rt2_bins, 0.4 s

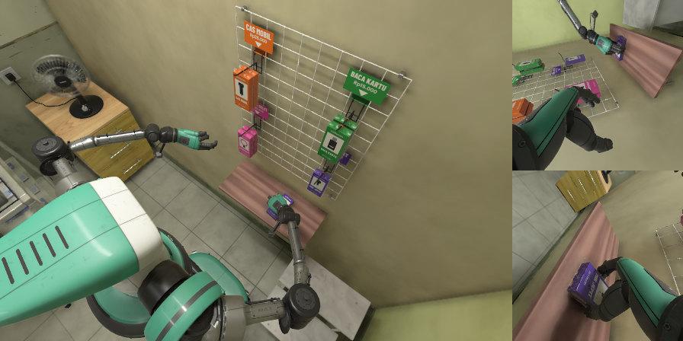R 538 -112 18, 42 -3 -91, 8 100 1, 59, tips 15 9 124, 24 82 125, 6 83 125, -10 40 59, -21 41 54. L 488 271 265, 87 3 -50, -4 100 -1, 76, tips 15 -1 125, 23 -92 126, 6 -92 126, -10 -40 66, -21 -39 59. Base. Camera 101 -342 1131, 40 34 -85, 66 -75 1

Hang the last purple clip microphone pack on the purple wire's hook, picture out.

0 124 127 144 128 121 130 137 128 128 128 128 128 128 128 128 128 128 128 128 128 128 127 128 128 128 128 128 128 53 128 128 128 128 128 128 128 128 128 128 128 128 128 128 128 128 128 128
